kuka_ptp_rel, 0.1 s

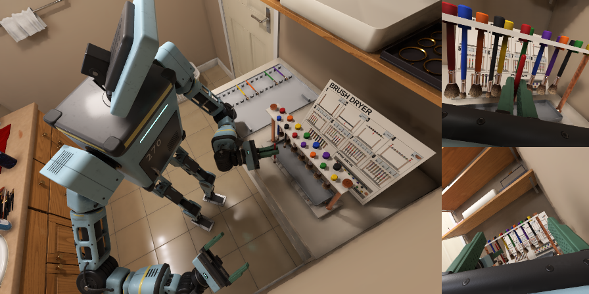R joints 29 50 -28 95 7 46 -111, 506 -249 222, 51 73 45, 86 -41 -31, 99. L joints 45 15 -60 108 -59 -98 -107, 514 150 180, 86 51 0, 51 -86 0, 7. Torso joints 475. Base. Camera 632 -273 906, -38 42 -82, 89 41 -20

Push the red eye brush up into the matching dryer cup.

L: PTP_REL {A1 0.54, A2 0.52, A3 0.87, A4 -0.93, A5 1.03, A6 1.24, A7 0.55}
L: GRIP(0.0)
